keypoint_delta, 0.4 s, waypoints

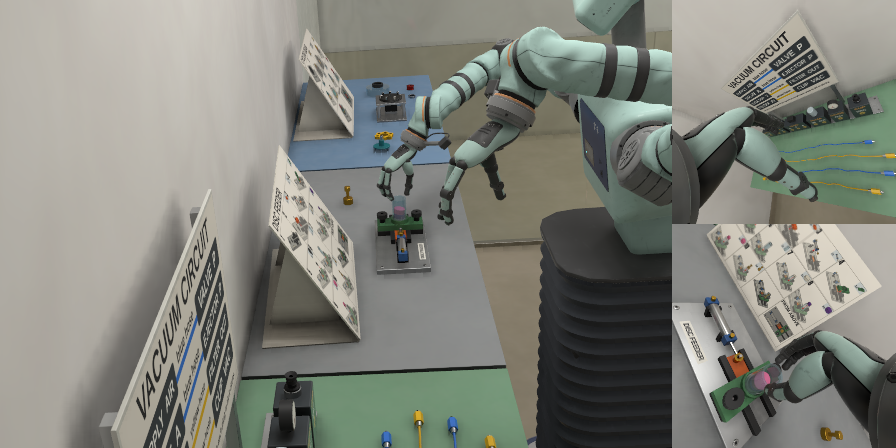R 90 810 1843, 2 100 -1, -93 2 -36, 30, tips 12 18 105, 20 61 106, 6 60 105. L 151 481 1042, 0 100 0, 83 0 56, 81, tips 13 10 103, 18 -89 104, 3 -90 105. Base. Camera 922, -3 43 90, 100 7 0

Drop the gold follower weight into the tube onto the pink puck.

R492490513496499498504499503t500501499i500498499m499499500 L500500500500500500500500500t500500500 B500500500
